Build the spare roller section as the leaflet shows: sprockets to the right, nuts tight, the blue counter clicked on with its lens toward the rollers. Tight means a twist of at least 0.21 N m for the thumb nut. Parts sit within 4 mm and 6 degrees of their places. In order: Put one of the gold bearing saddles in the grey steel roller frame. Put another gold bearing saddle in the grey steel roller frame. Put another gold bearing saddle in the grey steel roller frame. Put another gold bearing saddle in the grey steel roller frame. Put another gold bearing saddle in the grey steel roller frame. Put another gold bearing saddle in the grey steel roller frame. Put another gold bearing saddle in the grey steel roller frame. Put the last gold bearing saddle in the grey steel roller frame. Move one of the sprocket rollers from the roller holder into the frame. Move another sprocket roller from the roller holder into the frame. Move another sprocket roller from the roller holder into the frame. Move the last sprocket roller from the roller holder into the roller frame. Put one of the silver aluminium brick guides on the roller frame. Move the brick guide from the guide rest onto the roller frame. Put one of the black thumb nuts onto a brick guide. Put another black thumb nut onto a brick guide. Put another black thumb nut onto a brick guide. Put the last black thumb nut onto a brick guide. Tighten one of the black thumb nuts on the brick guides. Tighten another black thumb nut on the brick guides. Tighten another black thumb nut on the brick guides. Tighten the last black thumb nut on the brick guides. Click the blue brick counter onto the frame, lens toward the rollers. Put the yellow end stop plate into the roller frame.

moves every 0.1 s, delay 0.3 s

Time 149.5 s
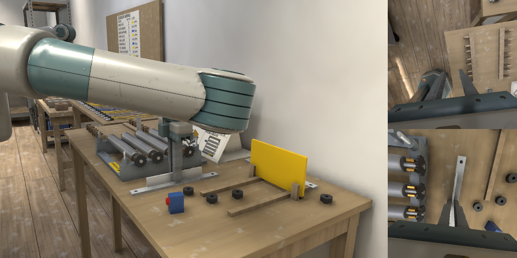C514 R486588459500600500550500413004e510518378 L366546581500600500585500552043e282492577

hold
R499485500
R498470502
R495451509500499500500
R490441518e506471526
R483441530
R478446541500499500500
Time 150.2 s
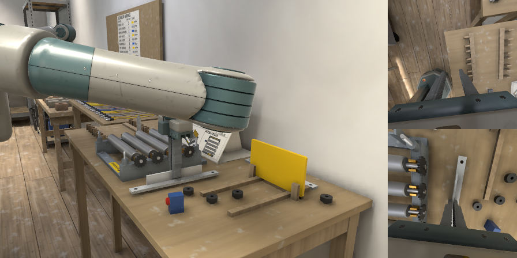C514 R486583460500600500550500413004e511515379 L366546581500600500585500552043e282492577

R473455550
R472465552500498500500
R478486541
R485506526
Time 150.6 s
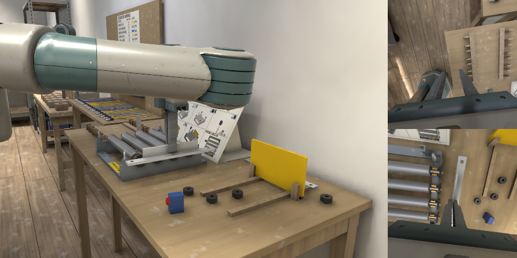C514 R481565470500600500551500414004e512506394 L366546581500600500585500552043e282493577

R493513511 L500499498
hold
hold
hold
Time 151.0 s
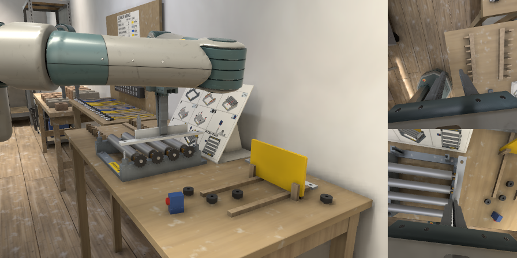C514 R474561483500600499552499415004e511506408 L366547581500600500585500552043e282493577

R500499499
hold
hold
hold
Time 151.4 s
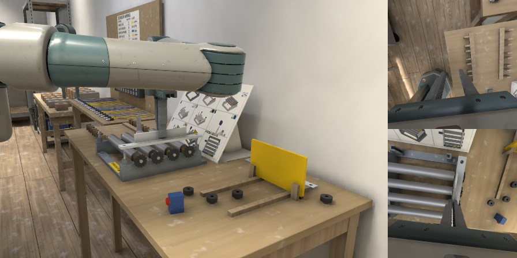C514 R474563484500600500552500415004e511506408 L366547581500600500585500552043e282493577

R501499498
hold
hold
hold
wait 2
